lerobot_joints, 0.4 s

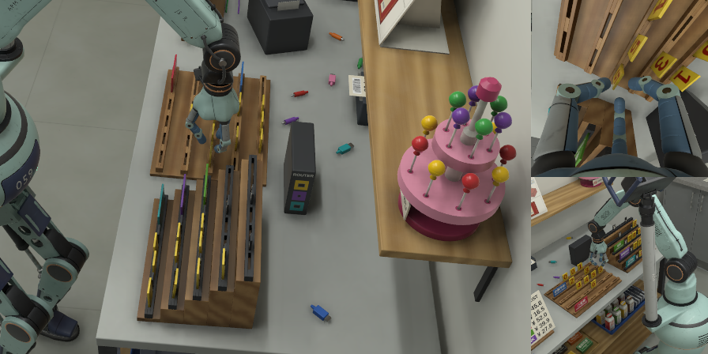R joints -22 26 107 -4 39 8, 428 177 916, 0 0 -100, 96 29 0, 30, tips 0 -23 146, 20 12 146, -20 12 147. Torso joints 274. Base. Camera 804 -989 2132, -14 67 -73, 94 32 11
{"j1.pos": -21.7, "j2.pos": 26.1, "j3.pos": 107.2, "j4.pos": -4.4, "j5.pos": 39.2, "j6.pos": 8.3, "grip.pos": 21, "thumb_x.pos": 0.0, "thumb_y.pos": -23.0, "thumb_z.pos": 146.5, "index_x.pos": 19.8, "index_y.pos": 11.8, "index_z.pos": 146.4, "middle_x.pos": -20.1, "middle_y.pos": 11.9, "middle_z.pos": 146.7, "t1.pos": 274.0, "forward.pos": 0.0, "left.pos": 0.0, "turn_left.pos": 0.0}

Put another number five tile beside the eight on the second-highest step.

{"j1.pos": -21.7, "j2.pos": 26.8, "j3.pos": 107.5, "j4.pos": -4.2, "j5.pos": 38.2, "j6.pos": 8.2, "grip.pos": 21, "thumb_x.pos": 0.0, "thumb_y.pos": -22.9, "thumb_z.pos": 146.5, "index_x.pos": 20.0, "index_y.pos": 11.9, "index_z.pos": 146.2, "middle_x.pos": -19.7, "middle_y.pos": 11.5, "middle_z.pos": 147.0, "t1.pos": 274.0, "forward.pos": 0.0, "left.pos": 0.0, "turn_left.pos": 0.0}
